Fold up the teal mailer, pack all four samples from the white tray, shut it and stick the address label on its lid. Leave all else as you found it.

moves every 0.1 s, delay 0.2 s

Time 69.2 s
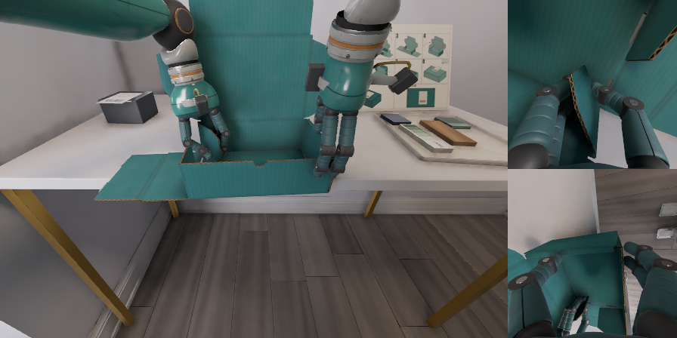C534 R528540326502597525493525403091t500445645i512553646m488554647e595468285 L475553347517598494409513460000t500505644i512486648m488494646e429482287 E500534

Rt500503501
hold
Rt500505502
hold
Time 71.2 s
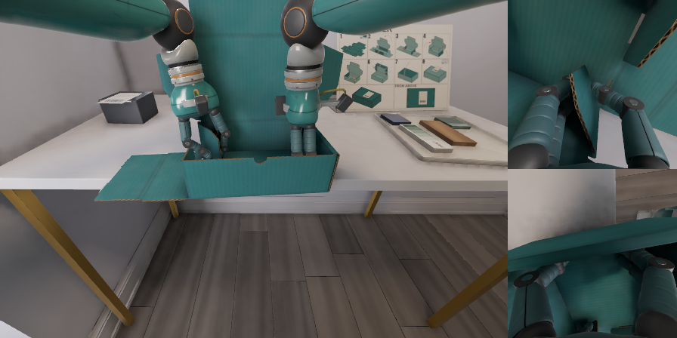C534 R523555339509600500495501400069t500458645i512542646m488547646e571477291 L475553347517598494409513460000t500505644i512486648m488494646e429482287 E500534

Rm500493502
hold
Rm500492503 L495520498t500489495i500514495m500511496
Rm500491503 L495516498t500496499i500505499m500504499
Rt500499501i500502501 L495510498t500501500i500499500m500499500
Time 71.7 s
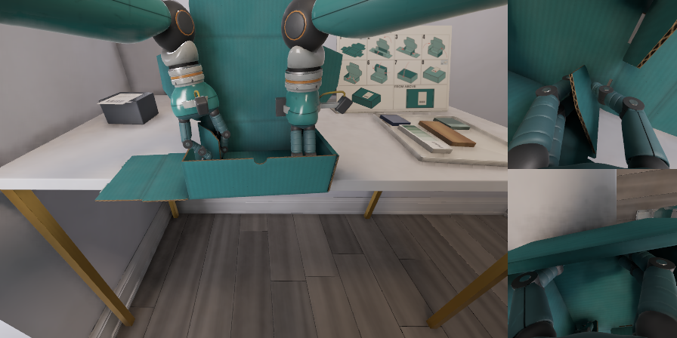C534 R522555339508600500495500400071t500456645i512542646m488547645e570478292 L475553347517598494409513460000t500505644i512486648m488494646e429482287 E500534

Rm500490503 L496503498498500502500t500502500i500498500m500498500
Rm500489503 L498495498501499503500t500504500i500497500m500498500
Rm500488503 L500483496506498504500t500504500i500496500m500497500
Rm500486503 L502474493511499505500t500515501i500490499m500487500e474478497
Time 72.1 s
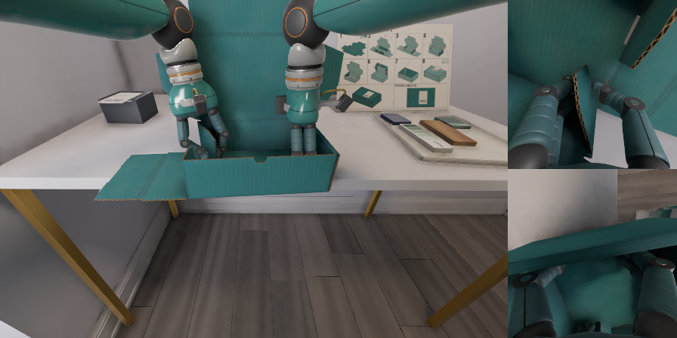C534 R523555339508600499495499400071t500457645i512543647m488548646e571477291 L474552345514599493409511459002t500507644i512484648m488491646e428482287 E500534

Rt500497500i500499499 L500476491512504504500t500522501i500484499m500479501e474478496
Rm500485502 L499481492510509502500t500527501i500478499m500474501
Rm500484502 L497487494507513500500t500528500i500474499m500472500
L496491496504516499500t500526500i500476499m500474500
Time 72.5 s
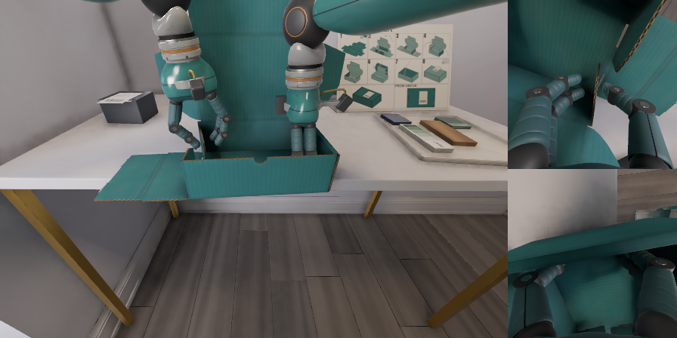C534 R523555339507600498496499400072t500456646i512543647m488547647e571477291 L474541342508599510407511464032t500524645i512473647m488477647e417474286 E500534

Rt500498500m500484501 L496493497503518499500i500485499
Rm500483501 L496493497503518498500
L495493497503517498500
Rm500482500 L495493497503517499500
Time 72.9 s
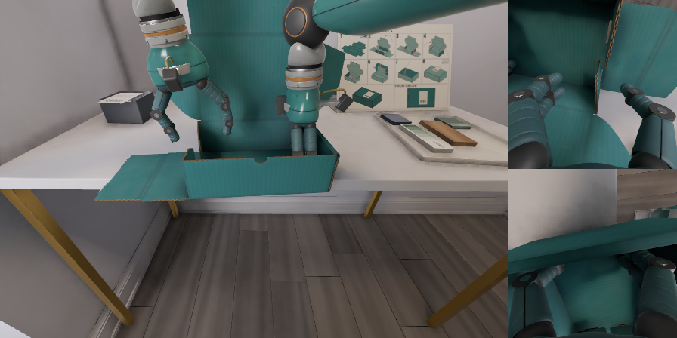C534 R523555339507600498496498400072t500456645i512543646m488546647e571478291 L473536340512598516402514489087t500552646i512448647m488449647e410471283 E500534

L496493497503518499500
Rm500481500 L496492498504518498500
L496492498504517498500
Rt500500501m500481500 L495493497503517499500
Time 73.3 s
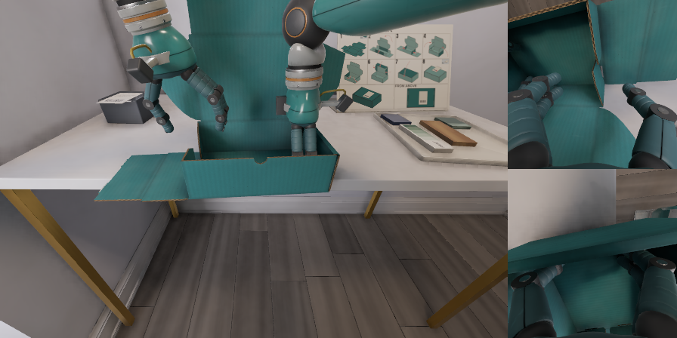C534 R522555338507600498496498400072t500455645i512543646m488545647e571478291 L471531338518597517403516516090t500554645i512447646m488447647e404469280 E500534

L491496491504517498500
Rm500480500 L486499485506516496500e471497481
Rt500501500 L479503476508514494500
Rm500479500 L473507469509512493500
